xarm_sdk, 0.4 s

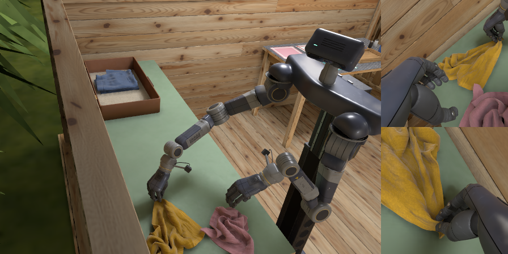R 652 -126 32, -1 0 -100, 82 58 -1, 0, tips 14 36 125, 22 50 126, 3 52 127, -13 47 122, -27 49 109. L 430 140 238, 14 -10 -99, -98 15 -15, 50, tips 15 -14 125, 21 -79 126, 4 -80 125, -13 -79 122, -27 -82 109. Base. Camera 991 843 1165, -35 -74 -58, -93 37 9
right.set_servo_cartesian([652.0, -126.4, 31.9, -179.7, -0.1, 125.4])
right.set_gripper_position(4)
right.move_thumb(14.2, 35.6, 125.2)
right.move_index(21.5, 50.1, 125.6)
right.move_middle(3.0, 52.0, 127.2)
right.move_ring(-12.9, 47.3, 122.3)
right.move_little(-27.2, 48.8, 109.5)
left.set_servo_cartesian([430.3, 140.5, 237.9, -171.1, -4.2, -99.5])
left.set_gripper_position(441)
left.move_thumb(14.8, -14.4, 124.7)
left.move_index(21.1, -78.6, 125.8)
left.move_middle(3.9, -79.8, 125.2)
left.move_ring(-12.7, -79.3, 121.6)
left.move_little(-27.4, -81.6, 109.5)
base.move(0.0, 0.0, 0.0)

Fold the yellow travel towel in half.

right.set_servo_cartesian([644.5, -169.0, 33.5, -179.3, -0.2, 121.3])
right.set_gripper_position(0)
right.move_thumb(22.3, 86.4, 95.2)
right.move_index(17.6, 23.2, 110.6)
right.move_middle(5.6, 34.0, 117.5)
right.move_ring(-12.7, 47.6, 122.0)
right.move_little(-27.0, 49.6, 109.4)
left.set_servo_cartesian([430.2, 140.4, 237.9, -171.1, -4.1, -99.5])
left.set_gripper_position(443)
left.move_thumb(14.9, -14.2, 124.7)
left.move_index(21.0, -78.8, 125.8)
left.move_middle(4.1, -80.0, 125.2)
left.move_ring(-12.7, -79.5, 121.7)
left.move_little(-27.4, -81.7, 109.5)
base.move(0.0, 0.1, 0.0)
